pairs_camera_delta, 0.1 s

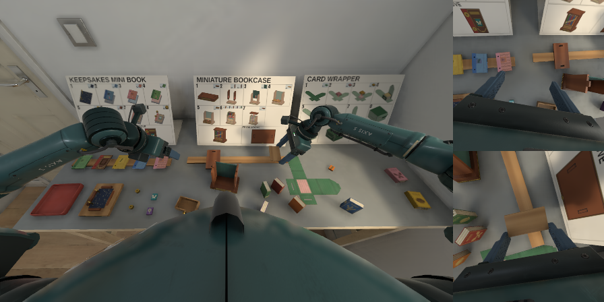R 224 8 620, -37 57 73, 9 -77 64, 79. L -210 6 495, 12 25 96, 96 21 -17, 93. Base. Head 0 50. Camera 539, 0 -65 -76

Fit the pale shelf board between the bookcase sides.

R: position x=-2 y=+2 z=-3 rotation rx=-0.5 ry=+0.7 rz=+0.1 grip=-3 | L: position x=+0 y=+0 z=+0
